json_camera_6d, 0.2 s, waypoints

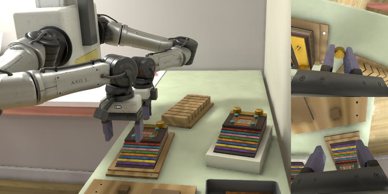R -56 98 952, 6 95 31, -97 -1 24, 70. L -2 61 1327, 7 95 30, 21 -31 93, 24. Base. Camera 524, -6 -95 -30
{"right": {"position": [-0.056, 0.098, 0.952], "rotation": [-0.231, 0.314, -0.921, -0.971, -0.011, 0.240], "gripper": 0.070}, "left": {"position": [-0.002, 0.061, 1.327], "rotation": [-0.976, 0.000, 0.218, 0.207, -0.308, 0.929], "gripper": 0.024}, "base": [0.000, 0.000, 0.000]}

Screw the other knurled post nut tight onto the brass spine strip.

{"right": {"position": [-0.056, 0.098, 0.951], "rotation": [-0.231, 0.314, -0.921, -0.971, -0.011, 0.240], "gripper": 0.070}, "left": {"position": [-0.006, 0.042, 1.305], "rotation": [-0.997, 0.046, 0.060, 0.043, -0.310, 0.950], "gripper": 0.000}, "base": [0.000, 0.000, 0.000]}
